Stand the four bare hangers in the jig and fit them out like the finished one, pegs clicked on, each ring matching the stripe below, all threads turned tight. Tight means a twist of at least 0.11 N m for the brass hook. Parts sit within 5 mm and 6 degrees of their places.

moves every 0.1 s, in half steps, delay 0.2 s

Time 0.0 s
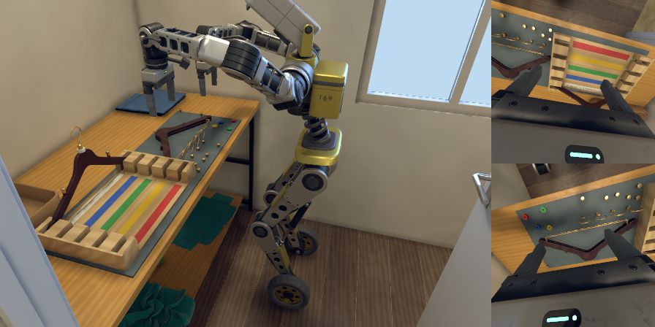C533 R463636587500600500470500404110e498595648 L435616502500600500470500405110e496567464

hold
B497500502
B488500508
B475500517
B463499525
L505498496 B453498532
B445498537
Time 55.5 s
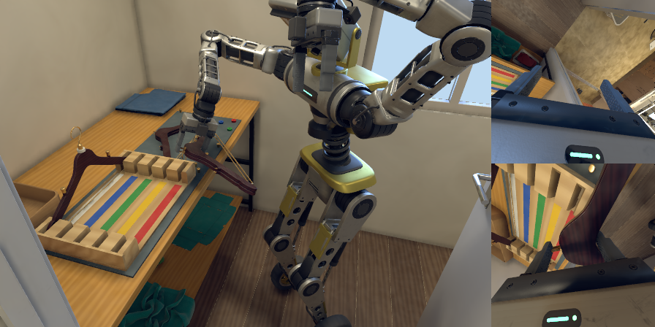C533 R449655506465592484586539533079e472587585 L529562402496592461524463410110e596538408

R443484615501526478500
R444492618502526477500
R444496618504526478500
R443498619505526476500
R444500618507526478500e512500511
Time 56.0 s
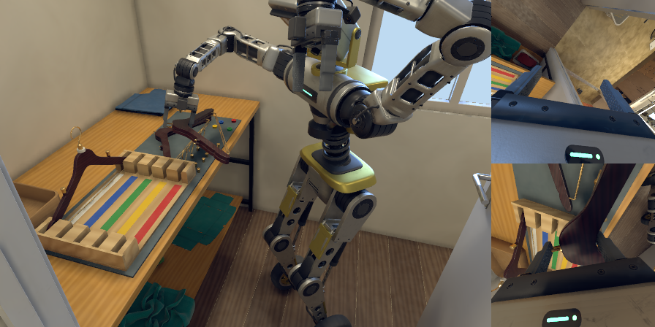C533 R433650541482598491598519510079e486590603 L529562402496592461524463410110e596538408

R444502618507526478500e502498501
R444504618507528480500e495496494
R444508618508528483500
R441512615506526489500
R440524613504526495500
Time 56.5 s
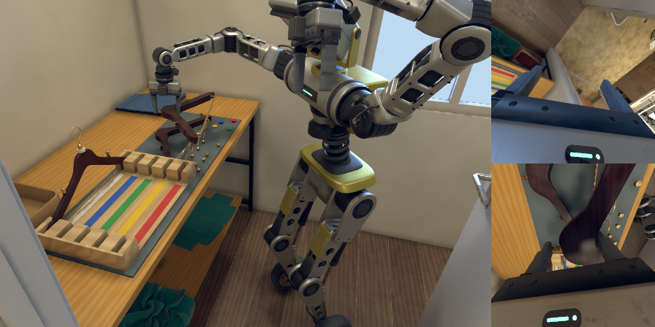C533 R420651570498600498599502488079e486591603 L529562402496592461524463410110e597538408

R445546603503524500500
R450568590503518500500
R465594559503510500500
R481608528e471544458
R493596510
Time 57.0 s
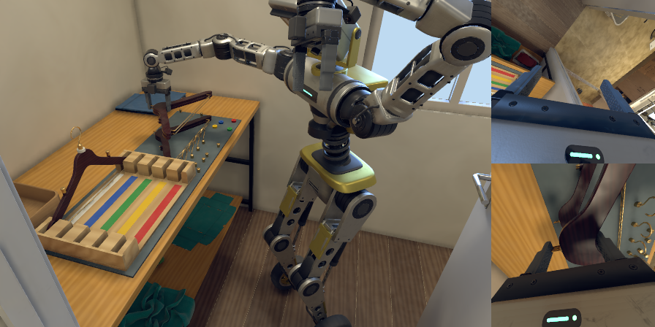C533 R406669596500600499595500469079e477598594 L529562402496592461524463410110e597538408

R497570500
R501536498
R501510498
hold
hold
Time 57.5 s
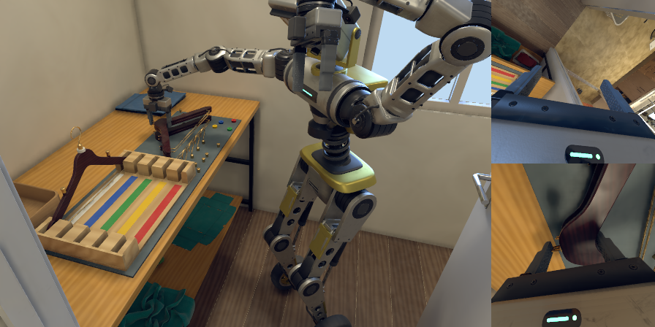C533 R405682597500600500595500470079e474605589 L529562402496592461524463410110e596537408

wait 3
R503498500498500499500
hold
R503498500
hold
hold
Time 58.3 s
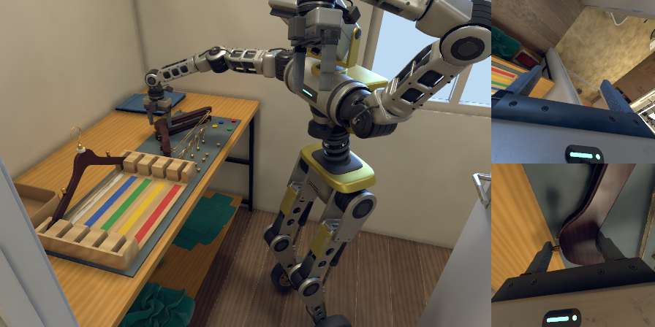C533 R406682597500600499595500470079e474605589 L529562402496592461524463410110e596537408

hold
R497512498
R495526496501500498500
R498530496
R500524500
R500512500
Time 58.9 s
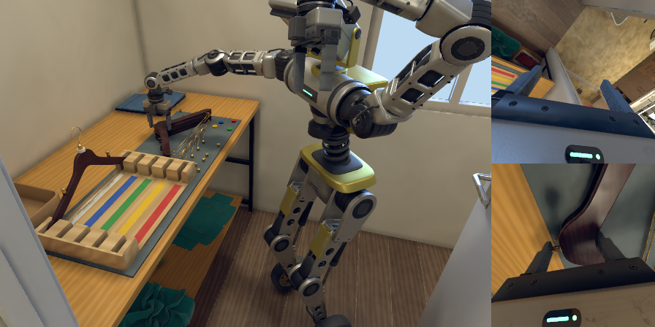C533 R405686596500600500595500470079e473608586 L529562402496592461524463410110e596537408

R501504498500500500510
R501502498502500501508
R502498501500500500500
R500488500
R500478500
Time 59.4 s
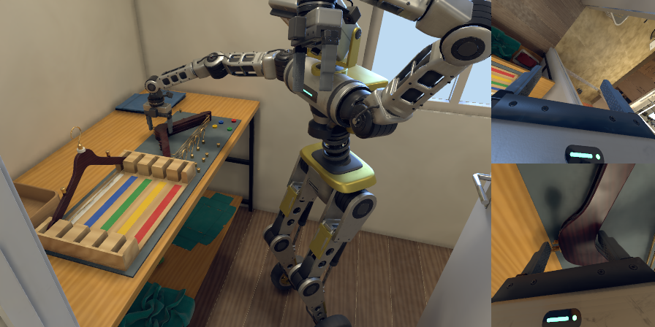C533 R405688596500600500595500470087e472610585 L529562402496592461524463410110e596537408

R500484500
R500494500500500500460
R500500500500500500460
R500500500500500500490
R500500500500500500490
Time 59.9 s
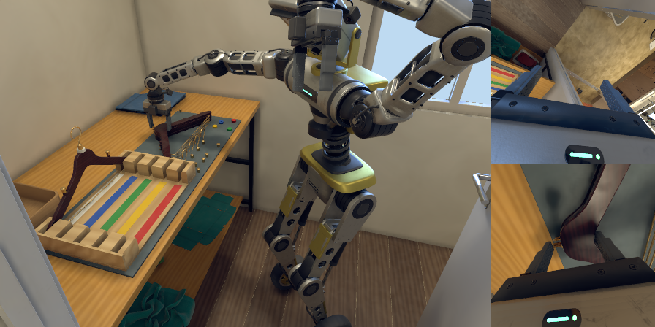C533 R405685596500600500595500470078e473608587 L529562402496592461524463410110e596537408

R500498500500500500490
R499480502
R496454502
R494424488
R493402470e506444512 Le498500499
R492398441
R491406418
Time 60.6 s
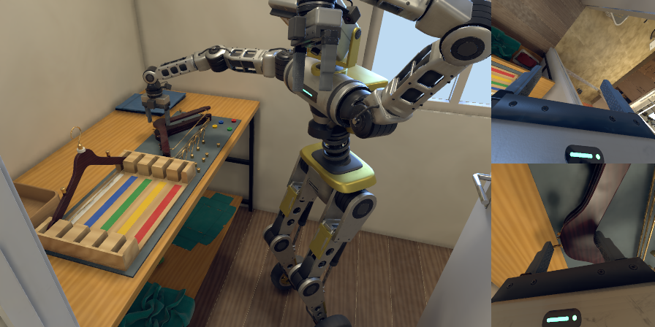C533 R404670594499600500595501470078e474599590 L529562402496592461524463410110e596537407

R487418400502500504500
R486428392504500511500
R481438388508498526500e504460495
R479446389512498544500e509460504
R476450389515500556500e507464500
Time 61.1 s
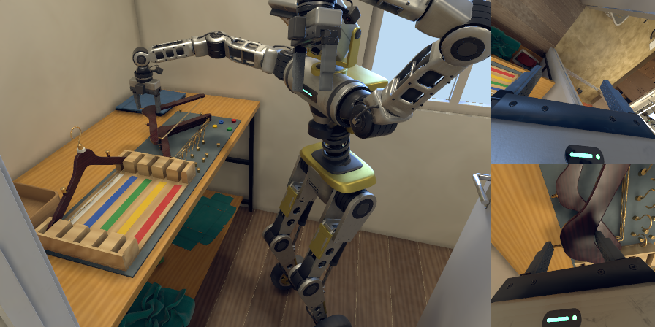C533 R400650570493600503595508470078e474588588 L529562402496592461524463410110e596537407

R476454389517500560500
R475456386519500562500
R475460386519500562500
R477462385517500563500
R478464386517498563500
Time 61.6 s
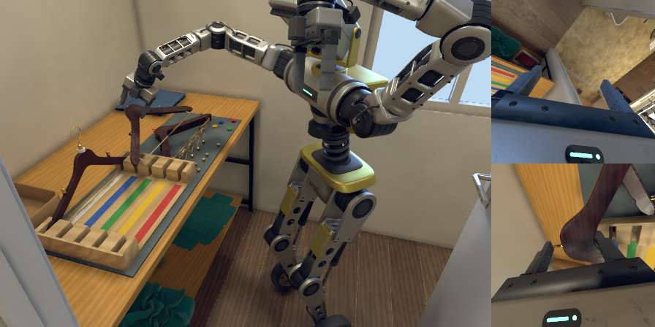C533 R393636537438576520572565477078e472580580 L529562402496592461524463410110e596537407

R479468384519498562500e466518392
R479470382519500562500
R481476378519500562500
R484482378518500559500e493562362
R487500380514500545500
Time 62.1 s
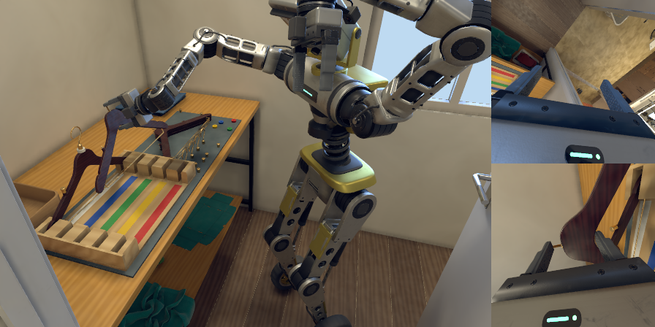C533 R387629508409531529529595491078e464585549 L529562402496592461524463410110e596537407

R489518389508498529500
R493532420505498514500
R495538456
R496524485500500500500
R497508498
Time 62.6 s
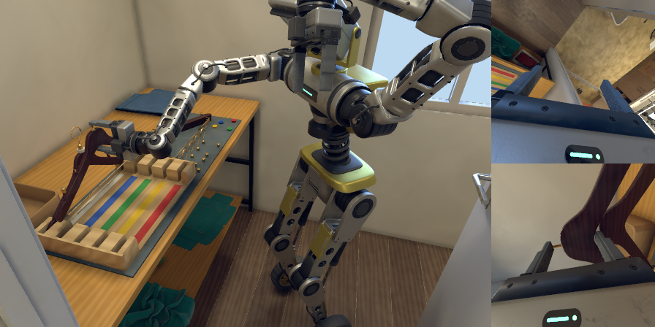C533 R384633480404500530500600500078e468603521 L529562402496592461524463410110e597537407

hold
hold
hold
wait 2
R498500503
hold
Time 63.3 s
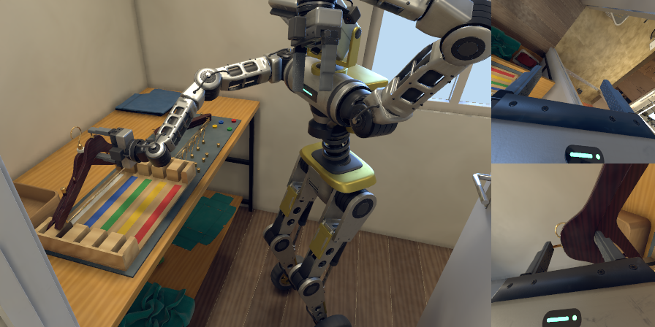C533 R384635479405500530500600500078e469604520 L529562402496592461524463410110e596537407

hold
hold
R504508501497500500500
R505518504493500502500
R506530509490500503500
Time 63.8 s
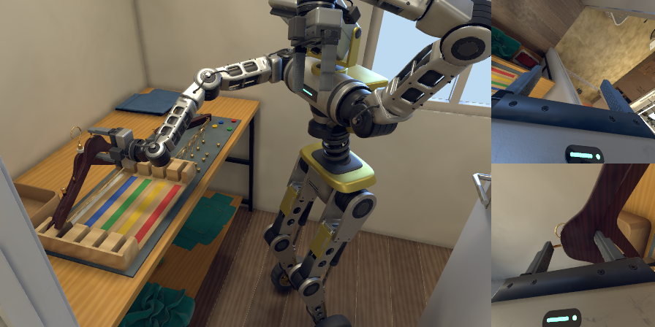C533 R384635480405500530500600499078e469604520 L529562402496592461524463410110e596537407

R506536515490500503500
R506538515493500502500
R503536512
R500532500504500498500
R497526488510500497500
